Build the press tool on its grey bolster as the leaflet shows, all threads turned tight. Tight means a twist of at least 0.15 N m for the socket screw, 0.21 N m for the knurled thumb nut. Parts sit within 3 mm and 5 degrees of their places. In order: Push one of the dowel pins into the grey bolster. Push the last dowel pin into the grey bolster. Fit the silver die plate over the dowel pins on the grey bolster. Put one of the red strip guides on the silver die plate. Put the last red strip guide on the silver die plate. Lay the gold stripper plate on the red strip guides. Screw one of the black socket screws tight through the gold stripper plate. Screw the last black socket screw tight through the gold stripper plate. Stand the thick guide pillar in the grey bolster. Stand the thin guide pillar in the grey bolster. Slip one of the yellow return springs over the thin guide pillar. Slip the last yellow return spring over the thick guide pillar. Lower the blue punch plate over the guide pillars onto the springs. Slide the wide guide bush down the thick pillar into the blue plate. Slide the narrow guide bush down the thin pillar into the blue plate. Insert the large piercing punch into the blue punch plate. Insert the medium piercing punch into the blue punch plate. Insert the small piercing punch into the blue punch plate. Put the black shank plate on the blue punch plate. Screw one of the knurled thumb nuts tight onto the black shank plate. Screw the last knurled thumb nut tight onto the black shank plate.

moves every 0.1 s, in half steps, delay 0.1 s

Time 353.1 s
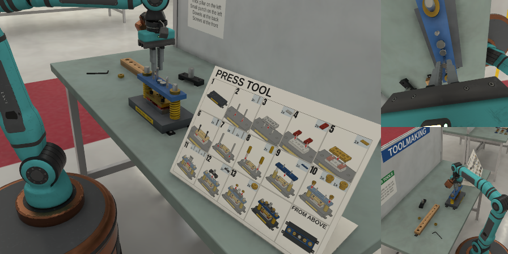C529 R477599526500600500417500445013

R498512499
R498512499
R498514499
R498514499
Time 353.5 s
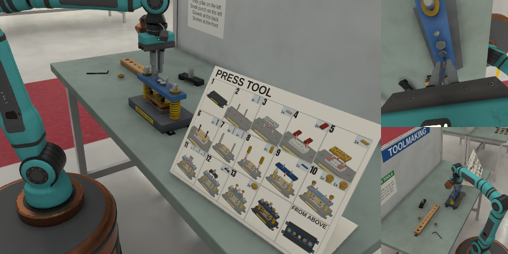C529 R477602526500600500417500445013

R498514499
R498512499
R498512499
R498512499
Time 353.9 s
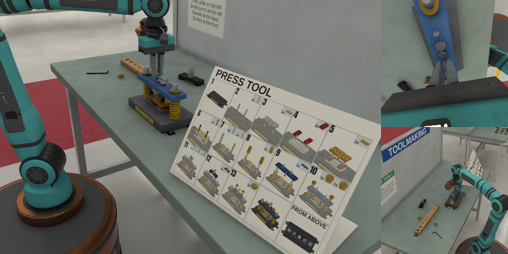C529 R477604526500600500417500445013

R498514499
R498514499
R498514499
R498512499
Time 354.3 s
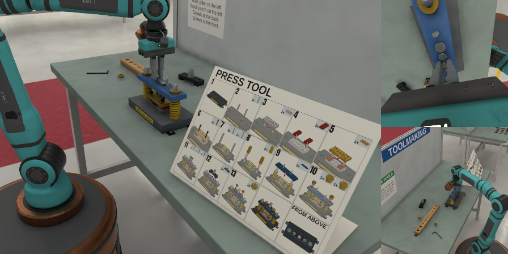C529 R477607526500600500417500445013

R498510499
R498510499
R498508499
R498506499
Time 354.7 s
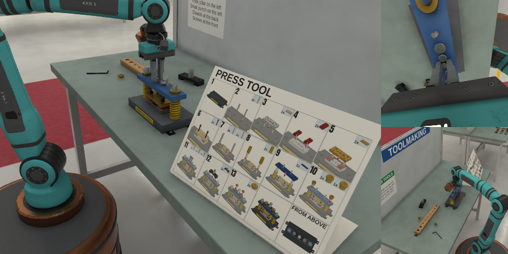C529 R477609526500600500417500445013

hold
hold
R498498499
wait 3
R498498499500500500511
R498500499
hold
R497502498
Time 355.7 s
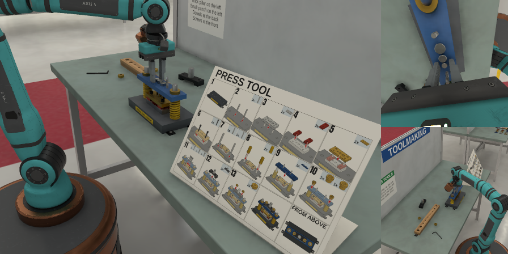C529 R477609526500600500417500445024

hold
hold
hold
R498476499
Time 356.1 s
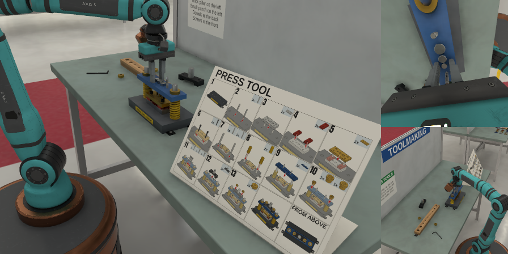C529 R477609526500600500417500445024

R498452499
R499428502
R499420504500500500540
R503432517
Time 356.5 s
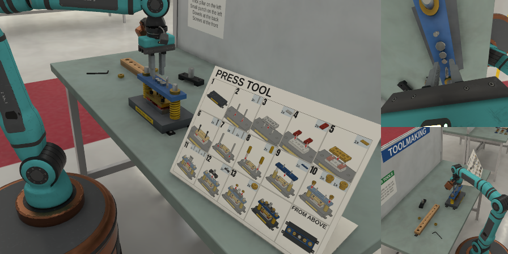C529 R477602526500600500417500445026

R511450534500498500500
R523474563500494500500
R534494590500492500500
R545512620501490498500
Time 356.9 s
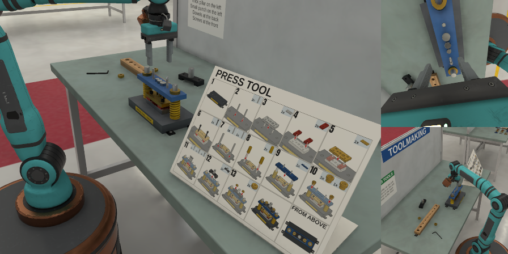C529 R480595533500600500418500443064

R552526641501490498500
R557534654501490498500
R560542661500488500500
R561548665500488500500
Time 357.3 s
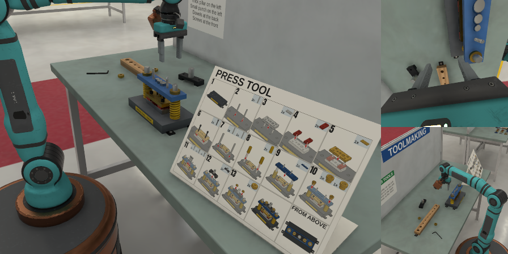C529 R488599555500600500421500439064

R561550665503488500500
R560552663503488500500
R558552657503490500500
R551552643501490498500
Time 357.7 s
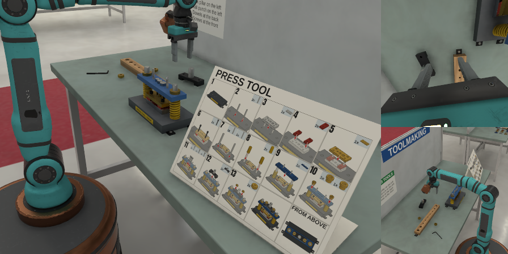C529 R499607581500600499425499434064

R544550622501490499500
R531548591
R521544562
R510536535
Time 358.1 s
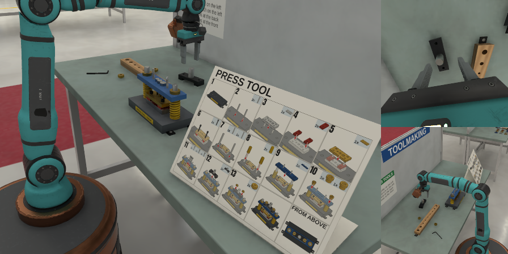C529 R506615599500600499428500430064

R503526517501498499500
R500516506
hold
hold
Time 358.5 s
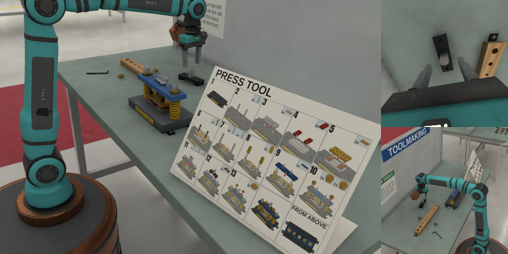C529 R507620602500600500429500430064

hold
hold
R497502500
R497510500
R497524500
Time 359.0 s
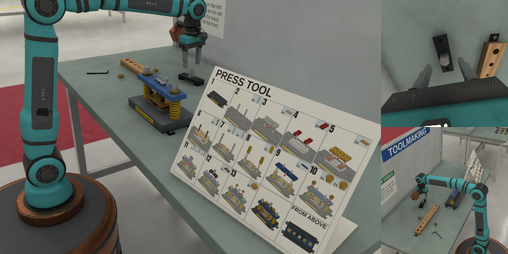C529 R507620603500600500429500430064

R497536500
R497550500
R497556500
R497558500
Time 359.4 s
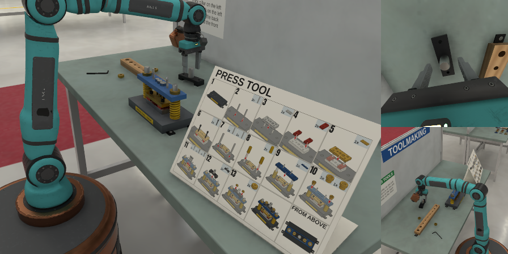C529 R507627603500600500429500430064

R497554500
R497540500
R497528500
hold
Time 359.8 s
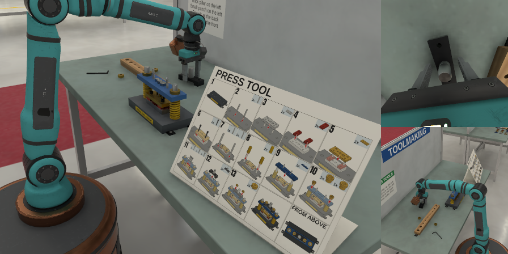C529 R507635603500600500429500430064

hold
hold
hold
R499498499501500501466
hold
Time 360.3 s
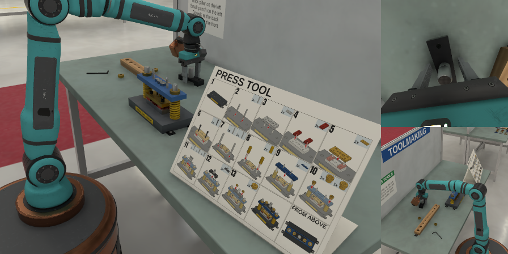C529 R507637603500600500429500430064

hold
hold
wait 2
R497486500
R496474499
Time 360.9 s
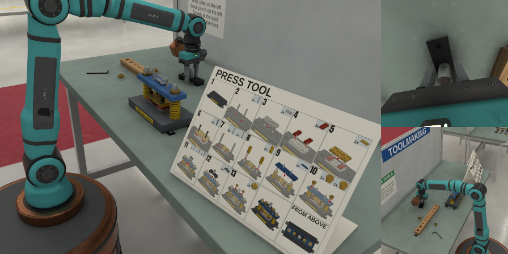C529 R507637603500600500429500430040

R494456494
R491440486
R487424468499502499500
R480418444499504499500
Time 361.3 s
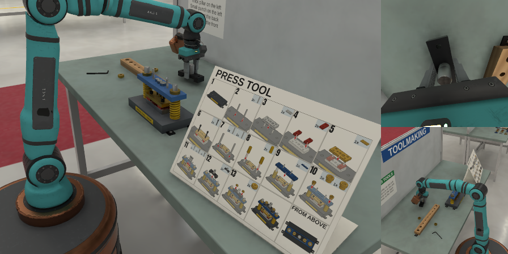C529 R506631602500600501429500430040

R469414411500508500500
R459414382500510500500
R451412360500510500500
R446412344500510500500
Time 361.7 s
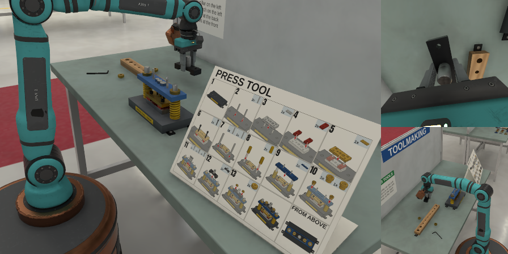C529 R502619587500600501426500432040

R444412337499510499500
R443414334498512499500
R442418333498512499500
R441424332499512502500
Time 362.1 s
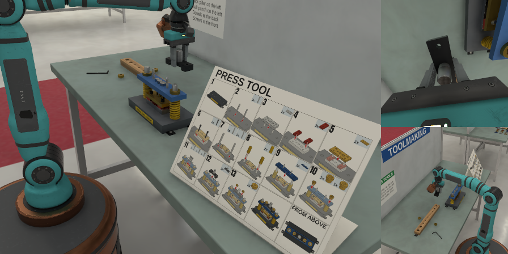C529 R493606562500600501423501437040

R441432336499510502500
R444444343497510500500
R451458361498510499500
R457474385498510499500
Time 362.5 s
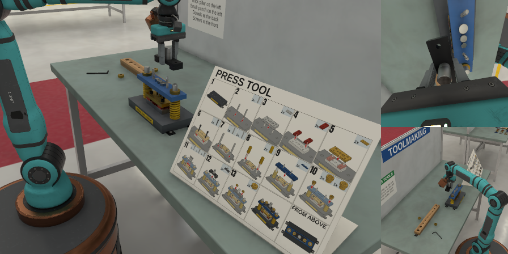C529 R485596536500600501419500441040

R470488418
R480498445
R490504469
R494508484
